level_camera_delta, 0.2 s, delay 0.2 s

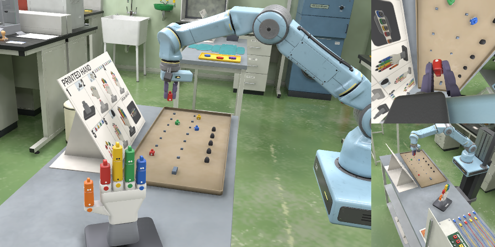R -38 377 1218, -4 100 -2, 98 4 21, 17. Base. Camera 1430, 2 37 93, 100 -7 0

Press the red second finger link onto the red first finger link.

R484439405503569500483
